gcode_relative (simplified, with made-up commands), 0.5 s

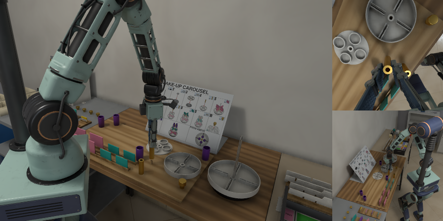R 341 254 128, 1 -1 -100, 1 -100 1, 21. Base. Camera 159 -562 639, 25 88 -40, 97 -26 5

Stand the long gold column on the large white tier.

G91 G1 X62.5 Y-48.8 Z60.8 A0.0 B0.0 C0.0 S2.0
